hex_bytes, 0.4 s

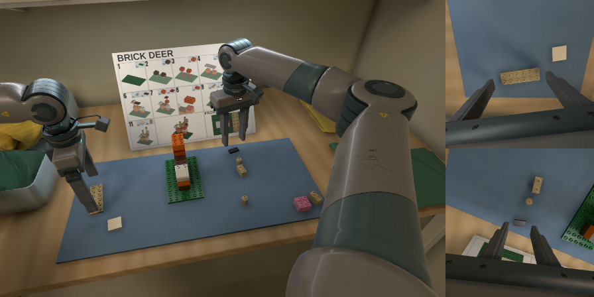R 30 524 628, -1 100 0, -89 -1 -45, 48. L -338 532 440, 0 100 0, 34 0 -94, 112. Camera 585, 0 67 74, 100 1 0

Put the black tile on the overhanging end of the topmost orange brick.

7FD7FA80D800800800A0E7FE8027FA800800800201
